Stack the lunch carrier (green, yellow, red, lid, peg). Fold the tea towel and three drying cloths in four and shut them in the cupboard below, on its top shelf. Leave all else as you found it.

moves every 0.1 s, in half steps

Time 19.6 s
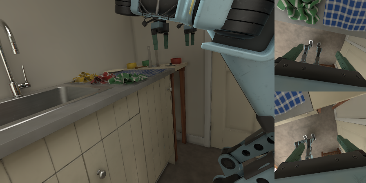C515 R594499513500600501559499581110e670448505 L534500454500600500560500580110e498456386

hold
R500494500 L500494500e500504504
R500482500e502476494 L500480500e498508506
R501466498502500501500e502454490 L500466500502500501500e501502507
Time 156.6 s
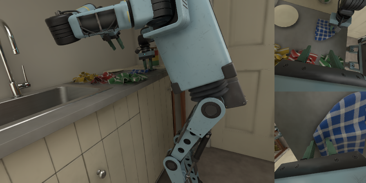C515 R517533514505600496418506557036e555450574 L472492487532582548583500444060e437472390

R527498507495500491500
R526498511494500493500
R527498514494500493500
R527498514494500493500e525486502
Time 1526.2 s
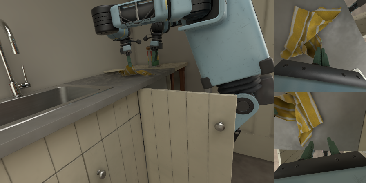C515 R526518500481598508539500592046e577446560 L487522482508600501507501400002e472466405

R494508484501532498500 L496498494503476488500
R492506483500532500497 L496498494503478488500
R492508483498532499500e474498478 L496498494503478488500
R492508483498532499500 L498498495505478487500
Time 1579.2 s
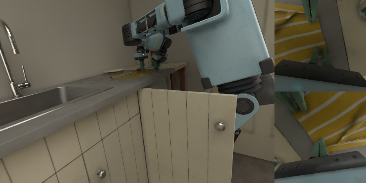C515 R507534538500600500430500429002e577460563 L532537526470586541581500559014e495477448

R496490505500518500500
R496490505500518500500
R496490505500516500500
R497490503500516500500e497488497
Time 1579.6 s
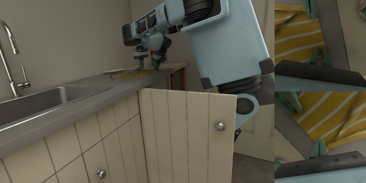C515 R506531539500600500421500438002e577459562 L532537526470586541581500559014e495477448

R497490503500518500500
R496490505500518500500
R496492505500518500500
R496490505500518500500
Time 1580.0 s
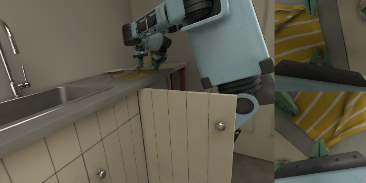C515 R505529540500600500414500449002e577457562 L532537526470586541581500559014e495477448

R496490505500516500500
R496490505500516500500
R496490505500518500500
R496490505500518500500
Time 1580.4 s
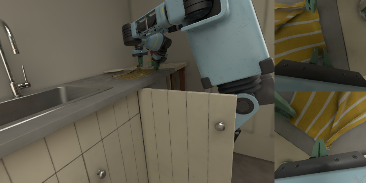C515 R504527541500600500408500461002e577456562 L532537526470586541581500559014e495477448

R496490505500518500500
R496492505500518500500
R495492507500520500500
R495492507498522499500e497490497
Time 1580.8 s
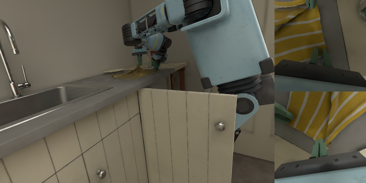C515 R503525542500600500403500474002e576456562 L532537526470586541581500559014e495477448

R493494506498524499500
R492494508499524502500
R492494508499524502500
R492494508498526499500
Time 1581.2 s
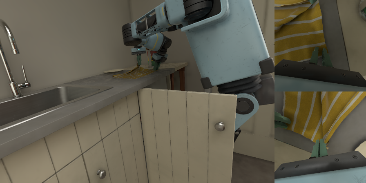C515 R502523543499600499400499492002e576454561 L532537526470586541581500559014e495477448

R492494508498526499500
R492494508499526502500
R492494508499526502500
R494494508498524499500
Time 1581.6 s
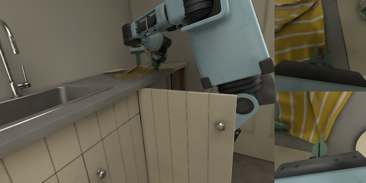C515 R500522545499600498401499512002e576454561 L532537526470586541581500559014e495477448

R492496508498524499500
R492496508500526500500e497492497
R492496508500524500500e497490497
R492494508497524501500
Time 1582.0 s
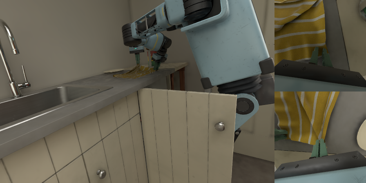C515 R499521546498600497405499530002e575453560 L532537526470586541581500559014e495477448

R492494508497524501500
R494494508500526500500 L500504500
R492494508500526500500
R492494508497526501500 L500506500
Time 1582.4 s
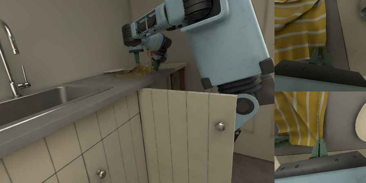C515 R497520548498600497412499548002e574453560 L532537526470586541581500559014e495478448

R492494508497526501500
R494496508498526499500
R492498508499528502500
R492500508499530502500e499494497
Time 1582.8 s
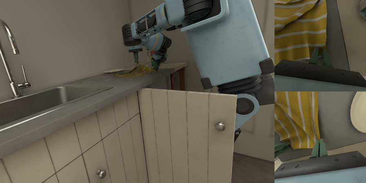C515 R496519549496600496424500565002e574453559 L532537526470586541581500559014e495478448

R492500508499532502500e499494497
R492500508499532502500e496498498
R494504508499532502500
R492502509498532504500
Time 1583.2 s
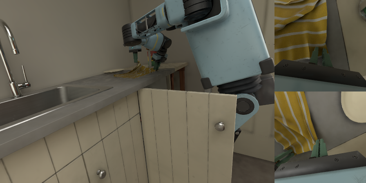C515 R495519551494600496439500580002e574453559 L532537526470586541581500559014e495478448

R492500509498532504500
R494502508497532501500
R495502507497530501500
R493502506499526502500e499494497
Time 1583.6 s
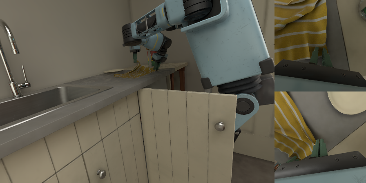C515 R493519552492600496460500592002e574453559 L532537526470586541581500559014e495478448

R495502507499518502500e499492497
R497500503499510502500
R499500502500506500500
hold
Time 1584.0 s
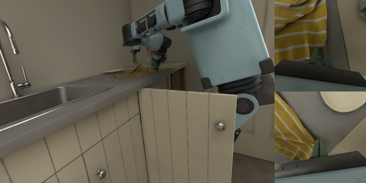C515 R492519553490599497472500596002e574452559 L532537526470586541581500559014e495477448

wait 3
R500502500
R500502500500502500500
R499502502500508500500
R498502504499516502500
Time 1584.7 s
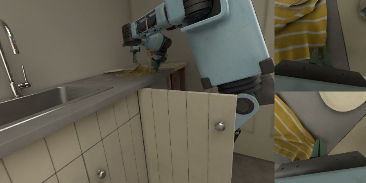C515 R492519553490599497475500597002e573452559 L532537526470586541581500559014e495477448

R498502504499524502500
R498504506502528501500
R498504506502532501500
R496504505499532502500
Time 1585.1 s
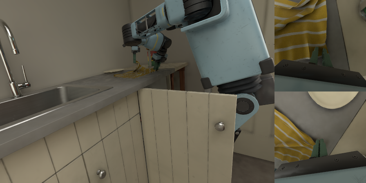C515 R492520554489599500495499600002e574452559 L532537526470586541581500559014e495477448

R498502506499532502500
R498504506499532502500
R498504506502532501500e496488494
R498504506502534501500
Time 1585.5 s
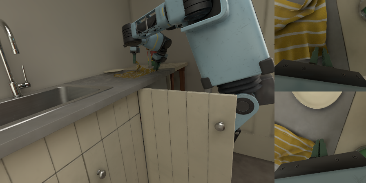C515 R491521555488599503520499598002e573451558 L532537526470586541581500559014e495477448

R498502506499534502500
R498504506499532502500
R497504507499532502500
R498504506500532500500
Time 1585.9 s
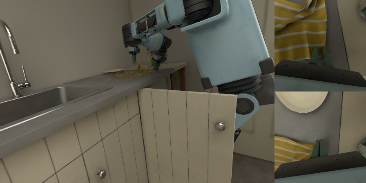C515 R491521557488599506543500590002e572450558 L532537526470586541581500559014e495477448

R499504506502534501500
R499504508502534501500
R499504508501534503500
R499508506502534501500e492494492
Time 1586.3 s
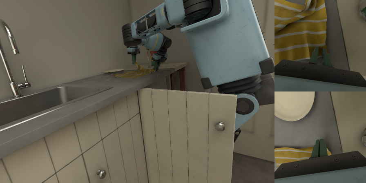C515 R490522558489599510565500576002e571450557 L532537526470586541581500559014e495477448

R499508506500534500500e491492490
R499506508500534500500e489500491
R499504508502534501500
R501508507502534501500
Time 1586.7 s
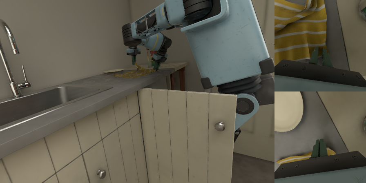C515 R490523559492599513583500556002e569450555 L532537526470586541581500559014e495477448

R501508507502534501500
R501508507502534501500
R499508506502536501500
R499506508500536500500
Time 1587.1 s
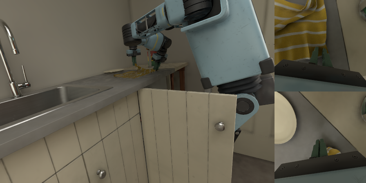C515 R491525561495599516594500533002e568451554 L532537526470586541581500559014e495477448

R499506506500534500500
R499506506502530501500e491498490
R500506504502526501500
R498502504502518501500
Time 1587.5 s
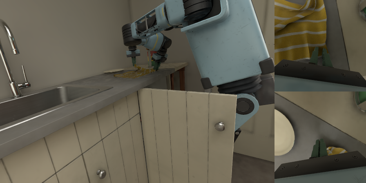C515 R490526562498598517600500510002e565451551 L532537526470586541581500559014e495478448

R499502502500510500500
hold
hold
hold
L500502500
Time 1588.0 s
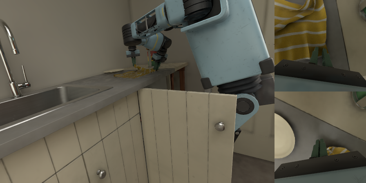C515 R490527562499598517600500506002e565452551 L532537526470586541581500559014e495478448

L501496498
R501502503 L499480497498500499500
L497466497
R500504500 L494460493498500499500
